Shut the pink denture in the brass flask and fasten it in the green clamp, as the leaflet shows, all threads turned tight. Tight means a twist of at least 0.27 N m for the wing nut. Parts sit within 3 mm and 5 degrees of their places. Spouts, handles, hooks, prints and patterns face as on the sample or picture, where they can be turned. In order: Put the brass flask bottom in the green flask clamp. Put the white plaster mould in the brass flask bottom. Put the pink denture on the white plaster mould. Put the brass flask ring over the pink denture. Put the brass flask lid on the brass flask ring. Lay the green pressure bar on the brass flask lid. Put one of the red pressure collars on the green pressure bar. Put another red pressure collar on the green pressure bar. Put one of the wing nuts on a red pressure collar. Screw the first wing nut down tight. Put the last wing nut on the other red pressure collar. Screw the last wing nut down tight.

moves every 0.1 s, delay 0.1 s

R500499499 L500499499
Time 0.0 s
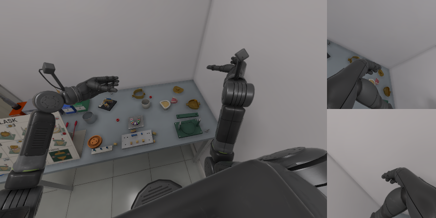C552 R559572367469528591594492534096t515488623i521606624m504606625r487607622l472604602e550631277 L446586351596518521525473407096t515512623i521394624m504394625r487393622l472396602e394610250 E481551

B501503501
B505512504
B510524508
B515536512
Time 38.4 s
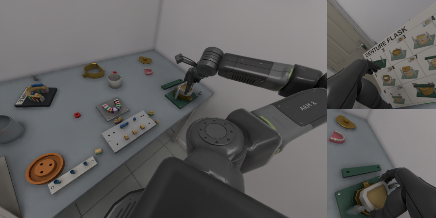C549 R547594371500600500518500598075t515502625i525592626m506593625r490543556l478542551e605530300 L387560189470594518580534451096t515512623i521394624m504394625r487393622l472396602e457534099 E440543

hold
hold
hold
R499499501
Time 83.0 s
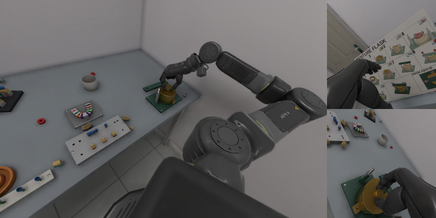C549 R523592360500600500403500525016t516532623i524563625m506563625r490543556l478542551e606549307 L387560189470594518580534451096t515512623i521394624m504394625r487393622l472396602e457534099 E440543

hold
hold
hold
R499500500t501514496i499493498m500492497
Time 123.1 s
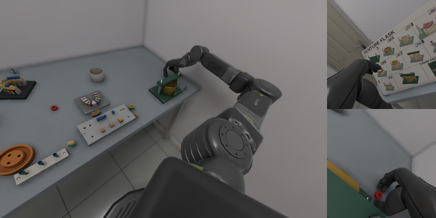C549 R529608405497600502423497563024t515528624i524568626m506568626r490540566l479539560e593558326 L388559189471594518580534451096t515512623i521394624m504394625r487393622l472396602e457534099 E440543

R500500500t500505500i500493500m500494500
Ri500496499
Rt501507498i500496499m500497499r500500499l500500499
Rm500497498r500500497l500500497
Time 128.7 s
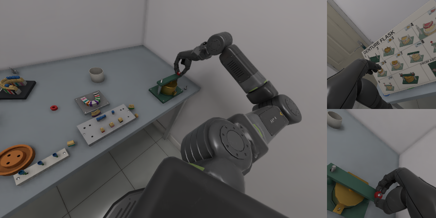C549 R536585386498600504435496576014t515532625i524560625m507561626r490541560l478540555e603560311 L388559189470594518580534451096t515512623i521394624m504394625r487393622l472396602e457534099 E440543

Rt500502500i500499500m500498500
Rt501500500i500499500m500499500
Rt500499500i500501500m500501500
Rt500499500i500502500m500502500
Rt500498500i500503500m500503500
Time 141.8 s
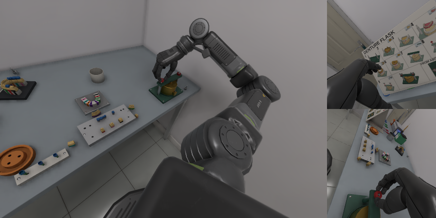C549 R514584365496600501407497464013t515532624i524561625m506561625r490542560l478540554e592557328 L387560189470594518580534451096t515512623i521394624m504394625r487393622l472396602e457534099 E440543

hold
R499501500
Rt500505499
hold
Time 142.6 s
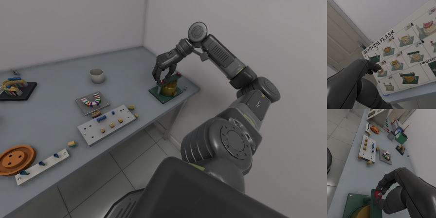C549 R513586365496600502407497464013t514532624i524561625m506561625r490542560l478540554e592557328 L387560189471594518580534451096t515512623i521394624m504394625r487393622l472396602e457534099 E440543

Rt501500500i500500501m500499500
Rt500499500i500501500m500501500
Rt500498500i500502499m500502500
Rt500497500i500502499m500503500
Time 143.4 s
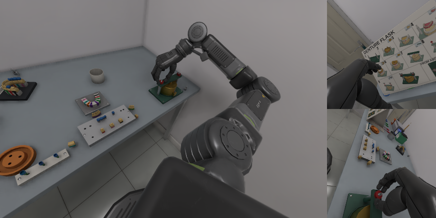C549 R513586365496600502407497464021t514529624i524565625m506565625r490542560l478540554e592557328 L387560189471594518580534451096t515512623i521394624m504394625r487393622l472396602e457534099 E440543

Rt500496501
R499496500
R500490500
R499480500t501500500m500501500r500500501l500500501
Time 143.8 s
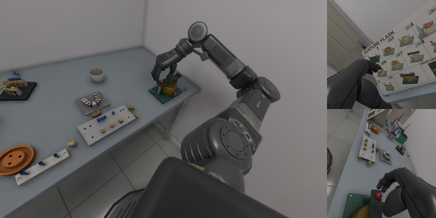C549 R513586365497600502407498464026t514525625i524566625m506566625r490542560l478540554e592557328 L387560189471594518580534451096t515512623i521394624m504394625r487393622l472396602e457534099 E440543

R499471500t501502500r500499503l500499502
R499469499r500499505l501498503
R500474499t500502500r500499503l501499503
R500482499i500501500r500500502
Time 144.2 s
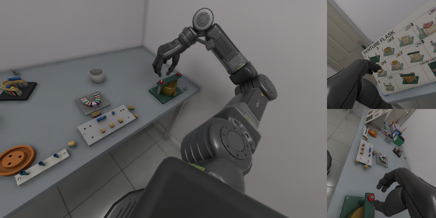C549 R513575365496600502407497464025t515526625i524566625m506567625r490540564l479538557e590556330 L387560189470594518580534451096t515512623i521394624m504394625r487393622l472396602e457534099 E440543

Rr500500502l500500501
R499497500l500500501
Rl500500501
hold
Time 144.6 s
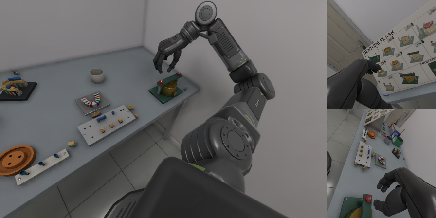C549 R513572365496600502407497464025t515527625i524567625m506567625r490540566l479538558e589556331 L387560189470594518580534451096t515512623i521394624m504394625r487393622l472396602e457534099 E440543

R500499500l500501501 L499499500
R500494499500500501500e503491497 L500494499e503493500
R501485499501500501500e507475495 L501485499e506481499
R501477499e508464495 L501476498501500501500e506472499
R501470499e506461497 L501471498e502469498
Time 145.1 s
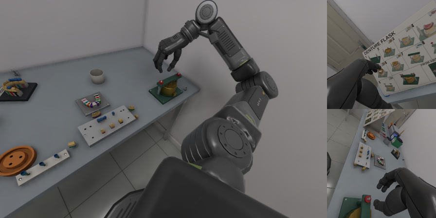C549 R513571365496600502407497464025t515527625i524567625m506567625r490540566l479539559e590553330 L387559190470594518580534451096t515512623i521394624m504394625r487393622l472396602e457532100 E440543

R500472499e505463498 L500472499e498471497
R499475500e504466499 L499475500e496473498
R498479500e504469499 L498480501e496476498
R498481501e503472499 L498482501e496479498
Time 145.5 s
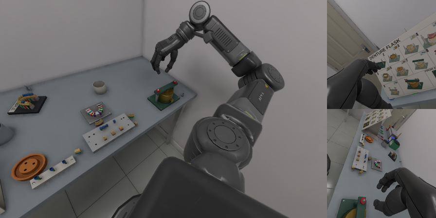C548 R506571369495600503407497463025t515527625i524567625m506567625r490540566l479539559e585550334 L381559192470593518580536452096t515512623i521394624m504394625r487393622l472396602e452532102 E440543

R498482501e503473499 L498482500e496480498
R498480501e502472500 L498481500e495479498
R498482500e503469499 L498483500499500500500e495477499
R498489500500500499500e503472499 L498490501499500499500e495480500
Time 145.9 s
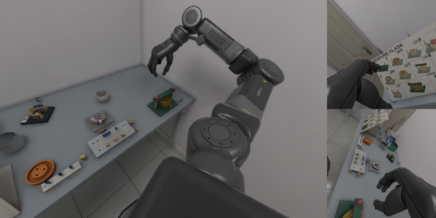C547 R501573372495600503407497463025t515527625i524567625m506567625r490540566l479539559e580548337 L376561195470594518580535452096t515512623i521394624m504394625r487393622l472396602e445533105 E440543

Re501484499 L498498501e497489500
R498500501
R498500501
hold
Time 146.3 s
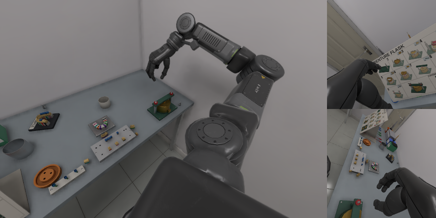C546 R497577374496600502407498463025t515527625i524567625m506567625r490540566l479539559e578547339 L373565197471594517581534452096t515512623i521394624m504394625r487393622l472396602e441534106 E440543

L499499500
Rt500498500i500502500m500502500
R503499501502503501500t500497500
R507500504506507501500
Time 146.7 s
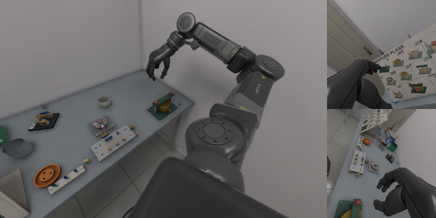C546 R497576374496600503407497463026t515527625i524567625m506567625r490540566l479539559e578547339 L373564197470594517581534452096t515512623i521394624m504394625r487393622l472396602e441534106 E440543

R515501507511512502500
R523502510514517503500
R531500515513523504500
R537497520510528504500
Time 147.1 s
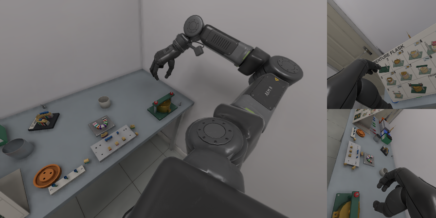C546 R503577377495599516403499477030t515524625i524569625m506569626r490540566l479539559e586544330 L373564197470594517581534452096t515512623i521394624m504394625r487393622l472396602e441534106 E440543

R541497523506531505500
R541500524502531505500
R540513524497530504500
R538527524494529503500
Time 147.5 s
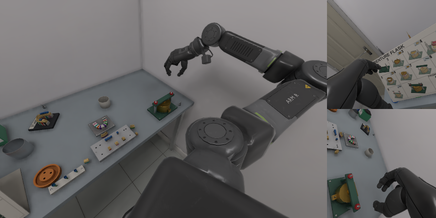C546 R519577386498596527402493518030t515524625i524569625m506569626r490540566l479539559e595539315 L373564197470594518581534452096t515512623i521394624m504394625r487393622l472396602e441534106 E440543

R529543519492522502500
R519554513492515502500
R512561509492510501500
R510562508493509500500
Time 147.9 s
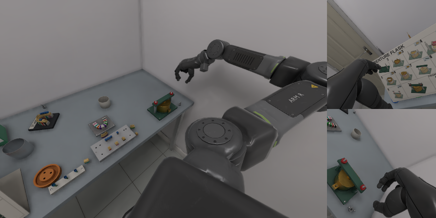C546 R532592393501599517413493548030t515524625i524569625m506569626r490540566l479539559e596538312 L373564197470594518581534452096t515512623i521394624m504394625r487393622l472396602e441534106 E440543

R509560507493508500500
R508556505494506500500
R505544503496504500500
R502533502
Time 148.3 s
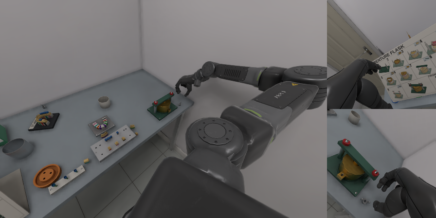C546 R536617395501600507419497558030t515524625i524569625m506569626r490540566l479539559e594543318 L373564197470594518581534452096t515512623i521394624m504394625r487393622l472396602e441534106 E440543

R500517501500501500500
hold
hold
R499499499
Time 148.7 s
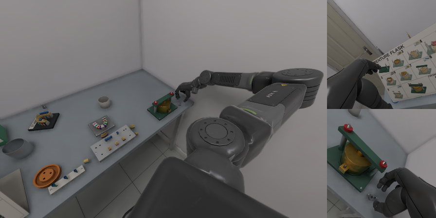C546 R537626396501600505420498560030t515524625i524569625m506569626r490540566l479539559e593546321 L373564197470594517581534452096t515512623i521394624m504394625r487393622l472396602e441534106 E440543

hold
R499503500t500502500m500499500
R498510502t501506499i500499500m500497499r500500499l500500499
R498517502500499500500t500503500m500498500r499500500l501500500
R499522502t500502500i499500500m500499500
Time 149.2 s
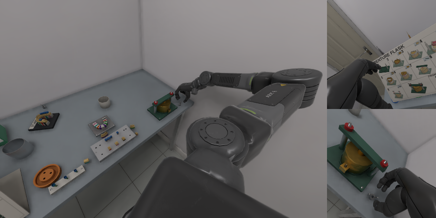C546 R537628396501600505420498560027t515526624i524569625m506568625r490540566l478539559e593546322 L373564197470594517581534452096t515512623i521394624m504394625r487393622l472396602e441534106 E440543

R499522501t500504499i500498500m500498499r500500498l500500499
R499518501t500499500i500500501m501500500r501500500l500500501
R499511500t500503499i500499500m500498500r500500499l500500499
R499505500t500498501i500499500m500500501r500500501l500500501
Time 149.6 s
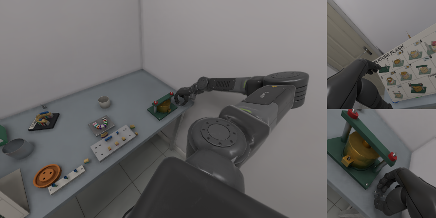C546 R537636396501600505419498559022t515530624i524567625m506566625r490540565l479539559e591550324 L373564197470594517581534452096t515512623i521394624m504394625r487393622l472396602e441534106 E440543

Ri500498500
hold
hold
R500501500t500498501
Rt500498500
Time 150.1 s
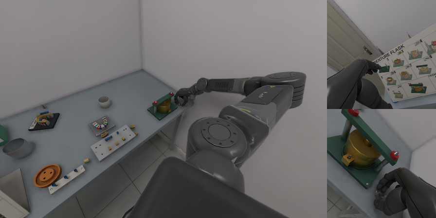C546 R537637397501600505419498559022t515529624i524566626m506566626r490540566l478539560e591550325 L373564197470594518581534452096t515512623i521394624m504394625r487393622l472396602e441534106 E440543

Rt500505500i500494500m500494500
hold
R499500499i500494500m500494500
Rt500506500i500496500m500496500
Rt500504499i500498499m500498499
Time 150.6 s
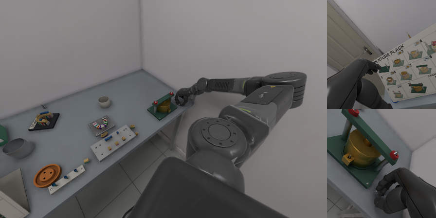C546 R537637397501600505419498559013t515532625i524560626m506560626r490540566l478539560e591550325 L373564197470594518581534452096t515512623i521394624m504394625r487393622l472396602e441534106 E440543

R499501500t501508497i499497498m500497498r500500498l501500498
R499500500t501509497i499497499m500496498r500500497
R499497500i499496499r500500497l501500497
R499493500r500500497
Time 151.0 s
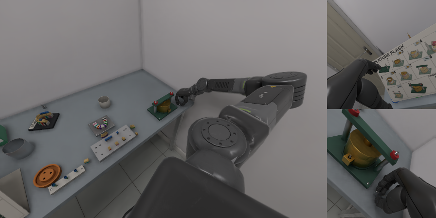C546 R537637397501600505419498559010t515534624i523558625m506559625r490540564l479539558e591550325 L373564197470594518581534452096t515512623i521394624m504394625r487393622l472396602e441534106 E440543

R499487500m500495498r500500497l500500498
R498481499t501505499i500497499m500497499r500500497l500500498
R498474499l500500498
R499474499r500501498l500501498
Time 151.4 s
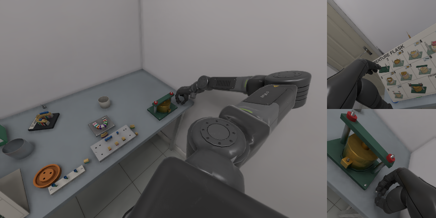C546 R537633396501600505419498559010t515533624i523558625m506559625r490540561l479539555e592548323 L373564197470594517581534452096t515512623i521394624m504394625r487393622l472396602e441534106 E440543

R499480499
R499488499
hold
hold
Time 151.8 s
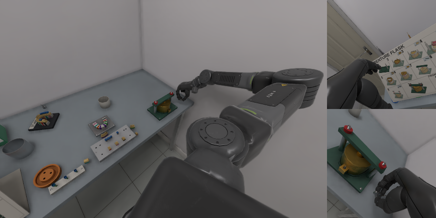C546 R537625396501600505419498559010t515533624i524558625m506559625r490541559l479540554e593545321 L373564197470594517581534452096t515512623i521394624m504394625r487393622l472396602e441534106 E440543

hold
R496490498502498501500
R493480496504495503500
R488465492507491505500
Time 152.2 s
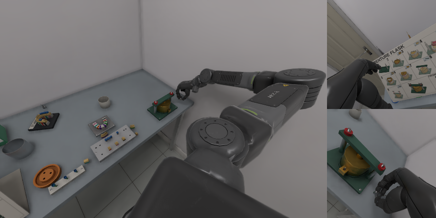C546 R536622396500600507418496557010t515533624i524558625m506559625r490541559l479540554e593545320 L373564197470594517581534452096t515512623i521394624m504394625r487393622l472396602e441534106 E440543

R484455489510488506500
R475455483511481506500
R466462479511475505500
R458477476508470502500t500507498m500496498r500501500
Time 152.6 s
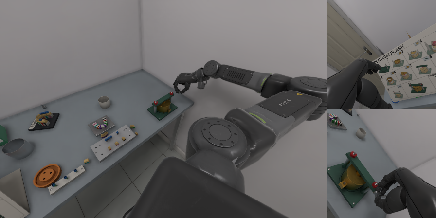C546 R528606391490598519409483538010t515533624i524558625m506559625r490541559l479540554e598548313 L373564197470594517581534452096t515512623i521394624m504394625r487393622l472396602e441534106 E440543

R455490475505468499500
R452498475502466496500r499501499l500501499
R454501476499467493500t501506499
R457501479494470490500
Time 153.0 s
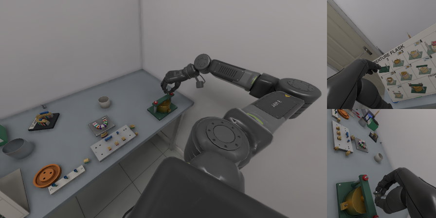C546 R510602381483597519401484493010t514533624i524558625m507559625r490542558l478541553e595553319 L373564197470594517581534452096t515512623i521394624m504394625r487393622l472396602e441534106 E440543

R462502482491475487500r500500501l501499501
R474508488492484489500t501507498m499497499
R486515493495491493500
R495512497
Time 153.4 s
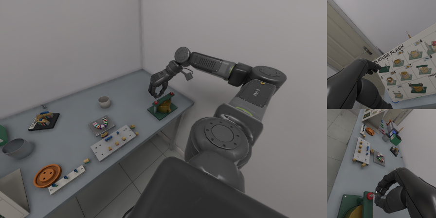C546 R498605374494600506406496465010t515534625i524558625m506559625r490542559l479540554e583553335 L373564197470594517581534452096t515512623i521394624m504394625r487393622l472396602e441534106 E440543

Rt501506499
hold
hold
hold
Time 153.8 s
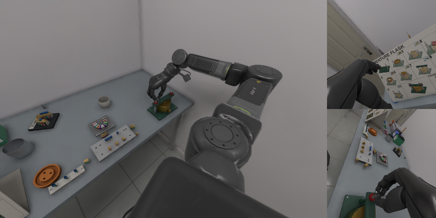C546 R497607374495600505407497463010t515534625i524558625m506559625r490542559l479540554e580553337 L373564197470594517581534452096t515512623i521394624m504394625r487393622l472396602e441534106 E440543

R498504501500500499500
R498508500500500498500
R499509500
R499507500
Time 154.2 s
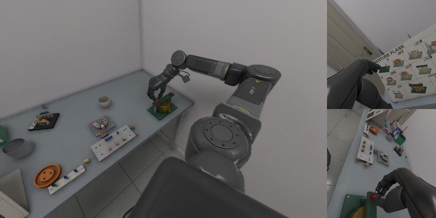C546 R497609374496600505407498463010t515534625i524558625m506559625r490542559l479540554e580553337 L373564197470594517581534452096t515512623i521394624m504394625r487393622l472396602e441534106 E440543

R499504500
hold
hold
hold
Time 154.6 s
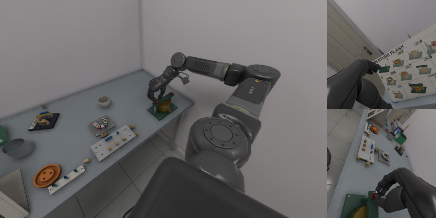C546 R497611374496600505407498463010t515534625i524558625m506559625r490542559l479540554e580553337 L373564197470594517581534452096t515512623i521394624m504394625r487393622l472396602e441534106 E440543

Rt500503499i500499500m500498500
Rt500501500i500500501m500499500
Rt500499500i500501500m500501500
Rt500498500i500502499m500502499
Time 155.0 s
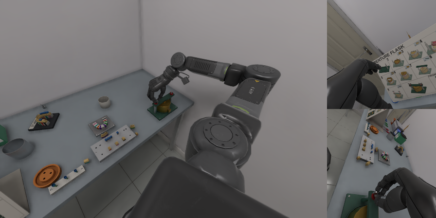C546 R497611374496600505407498463011t515533625i524559626m506559626r490542559l479540554e580553337 L373564197470594517581534452096t515512623i521394624m504394625r487393622l472396602e441534106 E440543

Ri500503499m500503499
Rt500497500i500503500m500503500
Rt500493499i500508500m500508500r500500502l500500502
Rt500491499i500510500m500510500r500498503
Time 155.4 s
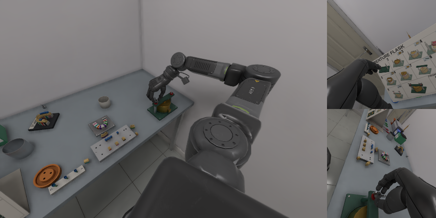C546 R497611374496600505407498463017t514530625i524562625m506563625r490542559l479540554e580553337 L373564197470594517581534452096t515512623i521394624m504394625r487393622l472396602e441534106 E440543

Rr500498504
Rr500498503l500500502
Rr500500502
Rt501500500r500500502l500500502
R497499500499500499500t501495500i500506500m500505500
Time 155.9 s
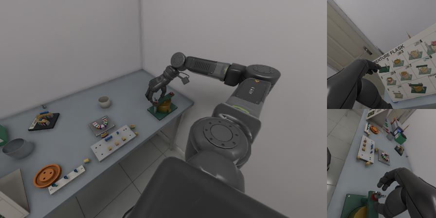C546 R497611374496600505407498463034t514522624i524571625m506572625r490539564l478540557e580553337 L373564197470594517581534452096t515512623i521394624m504394625r487393622l472396602e441534106 E440543

R494499499498500498500t500494500i500507500m500506500r500500502
R491498498497500498500l500499501
R490498498496500497500
R492498497
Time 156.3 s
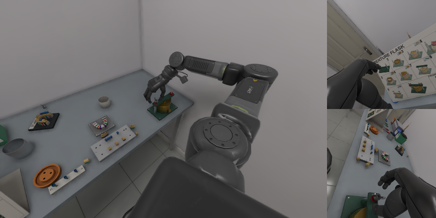C546 R495610373498600502407499463045t515517624i524577625m506577625r490540566l478540558e578553339 L373564197470594517581534452096t515512623i521394624m504394625r487393622l472396602e441534106 E440543

R497499495499499499500l501500501
R499499491500498500500
R499499488500498500500
R495499486500497500500
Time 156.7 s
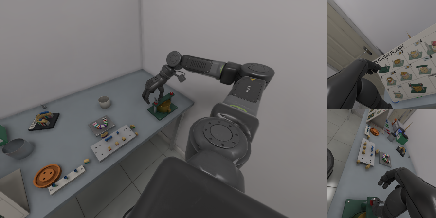C546 R494610371500600500407500462047t515516624i524578625m506578625r490540566l479539559e577553340 L373564197470594517581534452096t515512623i521394624m504394625r487393622l472396602e441534106 E440543

R491500488500497500500
R487500491499497500500t501501500
R484500495499497499500
R483500499500497500500t503505500
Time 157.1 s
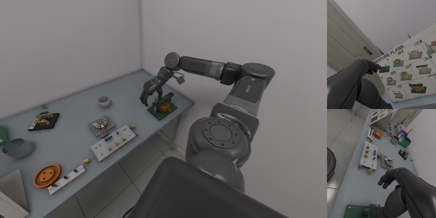C546 R491610367500600500409500459051t513512624i524578625m506578625r490540566l479539560e576553340 L373564197470594517581534452096t515512623i521394624m504394625r487393622l472396602e441534106 E440543

R484499504500497500500t503507500
R487499509500497500500t500510500
R490499513500497501500t497511500
R495500515500497501500t495510500
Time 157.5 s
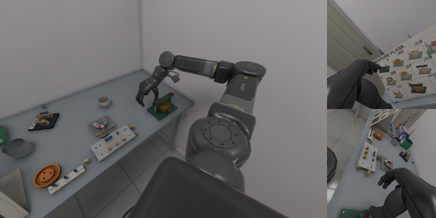C546 R486610368501600499411500455051t520512625i524578625m506578625r490540566l479539560e571554344 L373564197470594518581534452096t515512623i521394624m504394625r487393622l472396602e441534106 E440543

R500500516500497501500t493508499
R506500514500497500500t492503499
R510500512500497500500t493498500
R513500507500496500500t495495500
